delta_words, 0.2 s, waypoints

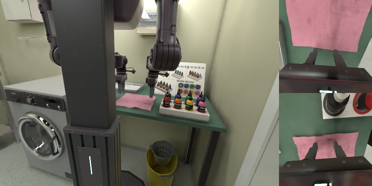R 94 279 800, 0 100 0, -26 0 -97, 48. L -118 278 858, 0 100 0, -26 0 -97, 48. Base. Camera 343, 1 32 95, 100 -4 0

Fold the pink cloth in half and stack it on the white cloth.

R left 3 down 28 away 4 tipaway 0 L right 2 down 28 B500500500
